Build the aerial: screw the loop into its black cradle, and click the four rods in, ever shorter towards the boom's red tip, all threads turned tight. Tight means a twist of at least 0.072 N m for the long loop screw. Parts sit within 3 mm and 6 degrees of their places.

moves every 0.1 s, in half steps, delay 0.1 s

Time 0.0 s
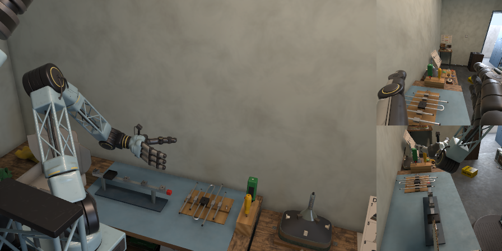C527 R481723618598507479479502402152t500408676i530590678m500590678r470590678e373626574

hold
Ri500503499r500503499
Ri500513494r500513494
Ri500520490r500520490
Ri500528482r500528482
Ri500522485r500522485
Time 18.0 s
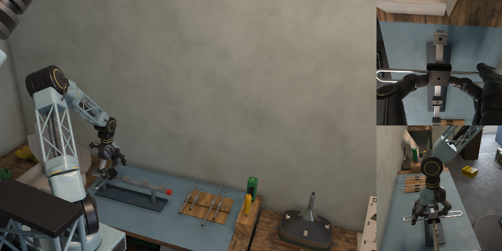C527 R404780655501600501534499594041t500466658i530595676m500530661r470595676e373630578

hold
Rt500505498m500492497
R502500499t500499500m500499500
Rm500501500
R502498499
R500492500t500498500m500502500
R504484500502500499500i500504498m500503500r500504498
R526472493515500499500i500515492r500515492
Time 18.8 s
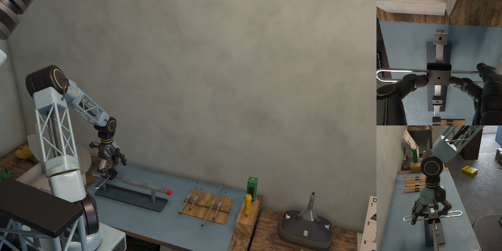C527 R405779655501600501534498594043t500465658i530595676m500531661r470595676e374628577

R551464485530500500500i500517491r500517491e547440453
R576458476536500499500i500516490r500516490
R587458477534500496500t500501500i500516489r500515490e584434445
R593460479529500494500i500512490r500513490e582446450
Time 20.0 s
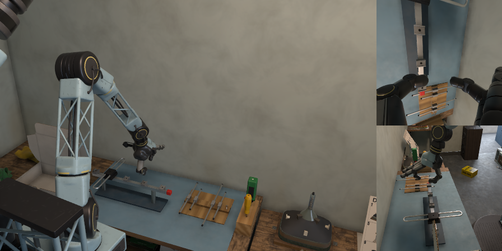C527 R458762644511593535532463587045t500465658i530624657m500533660r470621660e411607558

R598536480497500495500e562522528
R595540479497502495500
R595540479497502495500
R596540481497502495500
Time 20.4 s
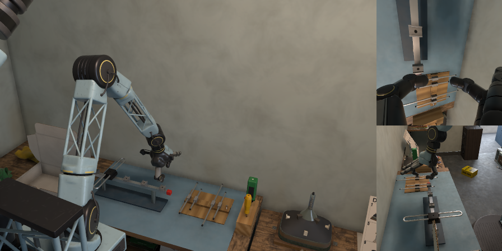C527 R482771639515593532531465588045t500465658i530624657m500533660r470621660e428613566

R596540481498500496500
R595540479498500496500
R597540479498502496500
R596538481498500496500
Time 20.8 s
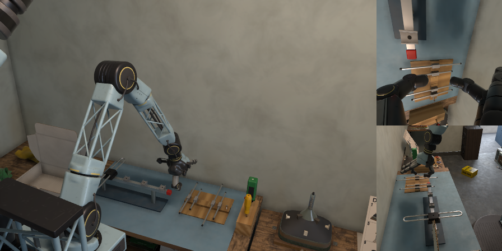C527 R500778635518594530530466589045t500465658i530624657m500533660r470621660e441618568

R598540480500500496500
R597540479500502496500e574538504
R595538479500502496500
R593538483496500497500
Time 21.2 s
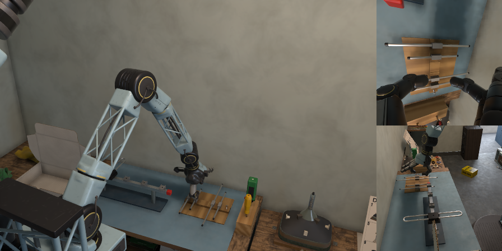C527 R524788631521594528530466589045t500465658i530624657m500533660r470621660e461629570

R598540480492500502500
R597540483485500510500
R592538486480500517500i500500499
R576530490475500522500
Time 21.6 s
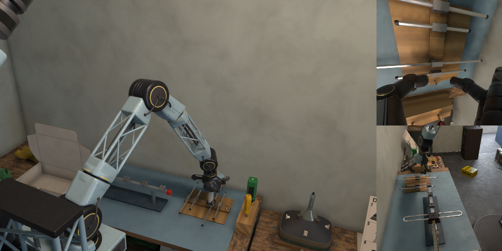C527 R545797627516597520531476592045t500465658i530624657m500533660r470621660e469644580

R554520492476500524500i500501499
R528510497485500515500i500503497
R510502497i500503497
Ri500505496
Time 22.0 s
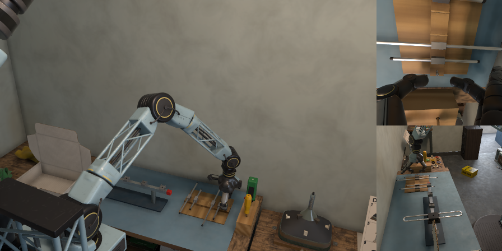C527 R555801625503600507533493594045t500465658i530621660m500533660r470621660e473656586

hold
R500502500t500499499i500504496m500499500r500503497
R498512501500502500500t500503499m500495500e497510508
R496524502t500506500m500492500e501518511
